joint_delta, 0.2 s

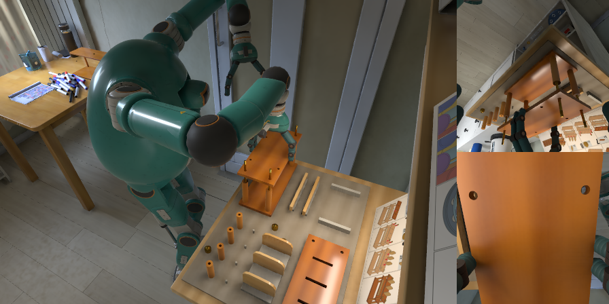R joints 96 69 -78 118 -80 84 94, 398 -187 157, 1 0 -100, -90 43 -1, 104, tips 0 -61 146, 12 60 147, -12 60 147. L joints 112 71 -80 133 -72 53 97, 328 34 249, 12 -48 -87, 98 20 2, 126, tips 0 75 145, 12 -74 147, -12 -74 147. Torso joints 483. Base. Camera 323 -867 753, -6 75 -66, 100 4 -5

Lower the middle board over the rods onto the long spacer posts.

R481497483513466474512485t500530500i500477501m500477501 L503502502501501502501500 T499 B500500500
